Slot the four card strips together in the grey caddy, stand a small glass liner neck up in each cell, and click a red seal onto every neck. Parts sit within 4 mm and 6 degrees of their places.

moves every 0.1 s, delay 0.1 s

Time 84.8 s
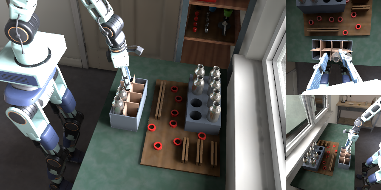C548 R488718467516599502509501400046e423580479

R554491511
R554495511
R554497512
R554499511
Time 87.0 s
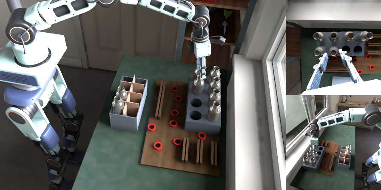C548 R567720483516599503508501400046e470628486

R500512500
R501517500
R500518500
R500513500
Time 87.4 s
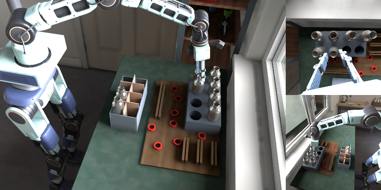C548 R567727483516599503508501400046e472631486

R500508500
R500504500
hold
hold
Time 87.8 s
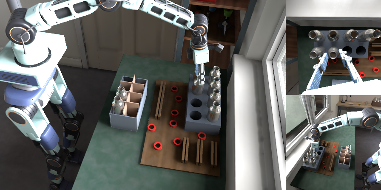C548 R567729482516599503508501400046e472632486

R500499501500499500475
hold
hold
hold
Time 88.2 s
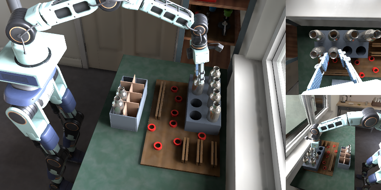C548 R567729483516599503509501400029e472632486

hold
hold
hold
R500500500500500500490
hold
